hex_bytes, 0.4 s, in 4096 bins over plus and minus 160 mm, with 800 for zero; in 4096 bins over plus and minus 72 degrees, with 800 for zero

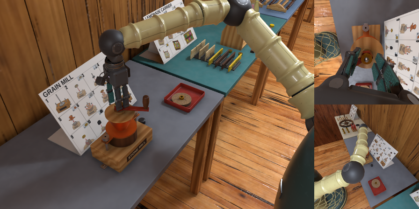R -141 648 813, 0 100 -1, -59 1 81, 44. Base. Camera 903, 0 63 77, 100 0 0

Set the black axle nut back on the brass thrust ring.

6209126F38027FF706931800800800
